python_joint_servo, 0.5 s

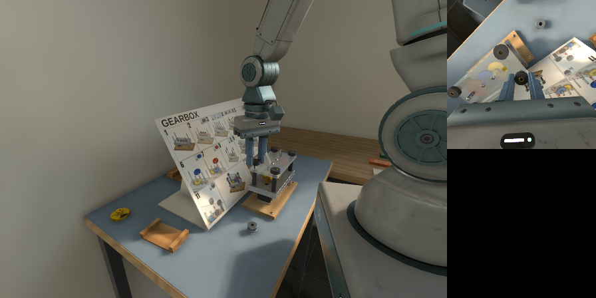R joints 45 14 8 138 -4 28 -161, 320 -197 994, 0 1 -100, 79 61 0, 25. Torso joints 600. Base. Camera 273 321 1231, 24 -90 -37, -97 -25 -1
arm.servo_j([0.782, 0.252, 0.141, 2.406, -0.066, 0.492, -2.811])
arm.gripper.move(0.025)
torso.move(0.600)
base.move(0.000, 0.000, 0.000)

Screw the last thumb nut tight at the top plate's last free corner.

arm.servo_j([0.779, 0.267, 0.138, 2.409, -0.072, 0.474, -2.805])
arm.gripper.move(0.000)
